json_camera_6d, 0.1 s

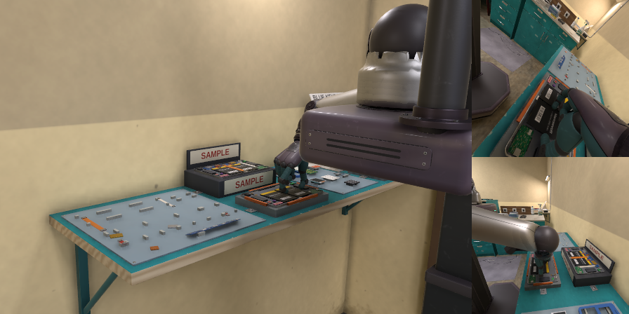R 156 94 1158, -2 98 21, -72 13 -68, 35, tips 15 12 113, 16 79 112, 6 45 62, -10 42 56, -22 42 51. Base. Camera 355, 3 -98 -21
{"arm": {"position": [0.156, 0.094, 1.158], "rotation": [0.696, 0.169, -0.698, -0.718, 0.134, -0.683], "gripper": 0.035, "thumb": [0.015, 0.012, 0.113], "index": [0.016, 0.079, 0.112], "middle": [0.006, 0.045, 0.062], "ring": [-0.010, 0.042, 0.056], "little": [-0.022, 0.042, 0.051]}, "base": [0.000, 0.000, 0.000]}

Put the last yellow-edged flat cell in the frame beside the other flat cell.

{"arm": {"position": [0.156, 0.093, 1.157], "rotation": [0.696, 0.168, -0.698, -0.718, 0.136, -0.683], "gripper": 0.037, "thumb": [0.015, 0.012, 0.112], "index": [0.015, 0.083, 0.114], "middle": [0.006, 0.045, 0.062], "ring": [-0.011, 0.043, 0.056], "little": [-0.021, 0.042, 0.050]}, "base": [0.000, 0.000, 0.000]}
